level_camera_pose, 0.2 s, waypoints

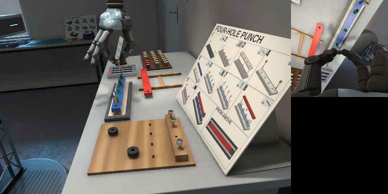R -121 195 832, -8 100 -5, -88 -9 -47, 12, tips 0 -19 175, 30 101 173, 0 16 178, -30 111 169. Base. Camera 360, -3 40 91, 100 8 0
R470549458492600495412491453012t500500500i500500500m500500500r500500500 B500500500

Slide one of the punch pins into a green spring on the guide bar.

R468552462491600495412490453000t500504499m500494498r500501499
